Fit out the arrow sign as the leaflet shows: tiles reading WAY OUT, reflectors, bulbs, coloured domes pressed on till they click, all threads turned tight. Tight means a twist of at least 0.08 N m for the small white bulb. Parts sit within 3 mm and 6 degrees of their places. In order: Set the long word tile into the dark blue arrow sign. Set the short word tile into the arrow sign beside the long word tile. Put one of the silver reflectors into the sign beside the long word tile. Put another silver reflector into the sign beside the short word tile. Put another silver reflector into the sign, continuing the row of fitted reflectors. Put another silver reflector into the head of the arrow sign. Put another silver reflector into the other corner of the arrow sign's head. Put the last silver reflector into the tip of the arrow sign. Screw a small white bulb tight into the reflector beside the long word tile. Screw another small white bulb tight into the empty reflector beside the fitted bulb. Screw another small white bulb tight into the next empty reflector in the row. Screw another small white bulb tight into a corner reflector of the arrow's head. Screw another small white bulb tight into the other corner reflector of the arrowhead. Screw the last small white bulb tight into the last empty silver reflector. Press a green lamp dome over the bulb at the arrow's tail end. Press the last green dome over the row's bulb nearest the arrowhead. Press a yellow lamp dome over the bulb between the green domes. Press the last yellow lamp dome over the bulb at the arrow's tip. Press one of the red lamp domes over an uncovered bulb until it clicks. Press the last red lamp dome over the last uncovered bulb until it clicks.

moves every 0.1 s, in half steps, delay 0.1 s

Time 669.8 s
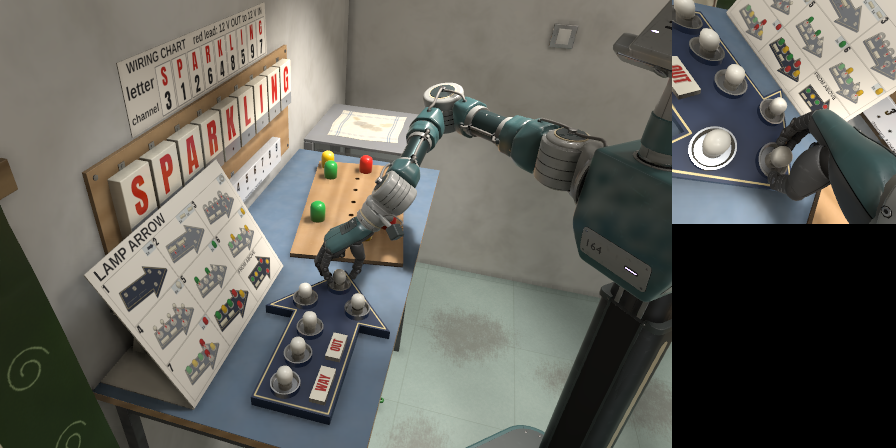C533 R510674466501600501402501478036t515521624i523572626m506573625r490541563l478540556e571603539

R500500498498428500500r500500502
R498500500500432500500l501500501
R496500498500434502500r500500501
R498500498500434502500l500500501
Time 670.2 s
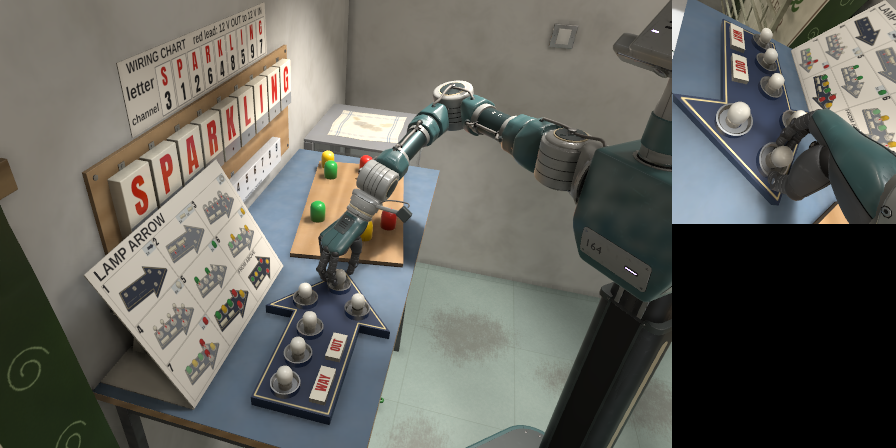C533 R509674467500600501427501432036t515521624i523572626m506573625r490541565l478540558e576603542

R500500496500432500500
R500502496500424500500l500499501
R500502496500416500500
R500500496500408500500
